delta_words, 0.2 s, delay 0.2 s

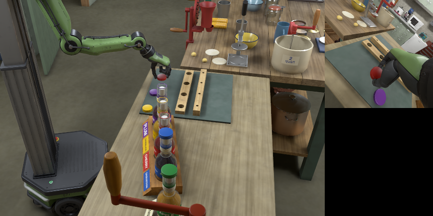R -8 869 1446, 0 100 0, 100 0 10, 25, tips 15 19 124, 15 74 125, 6 44 66, -10 41 58. Base. Camera 941, 0 59 81, 100 1 0

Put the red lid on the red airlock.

R right 2 up 63 near 79 cw 14 close 15t501514498i502486497m500500497r500501498
